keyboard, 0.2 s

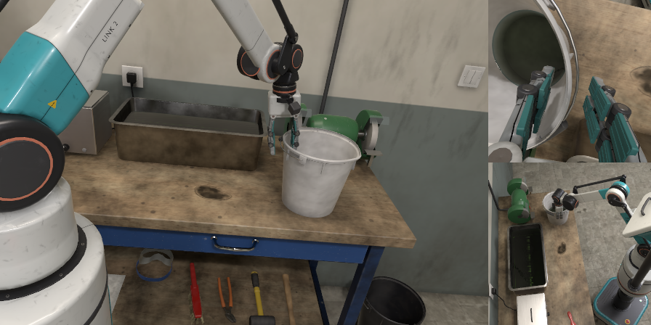R 161 439 941, 13 99 0, -99 13 0, 48. Camera 632, 5 48 88, 99 -11 0

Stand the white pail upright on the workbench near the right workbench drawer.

> a5 r43
